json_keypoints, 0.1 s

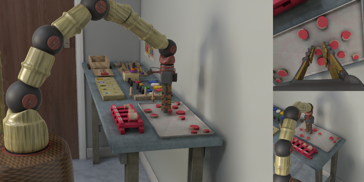R 698 69 37, 0 0 -100, 59 81 0, 28. Base. Camera -275 -1408 600, 47 84 -27, 88 -48 1
{"arm": {"points": [697.5, 69.6, 156.7, 683.7, 50.0, 36.7, 711.8, 88.9, 36.7]}, "base": [0.0, 0.0, 0.000]}

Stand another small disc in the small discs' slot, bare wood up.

{"arm": {"points": [679.9, 76.4, 172.5, 679.8, 53.8, 53.0, 696.6, 89.2, 52.7]}}
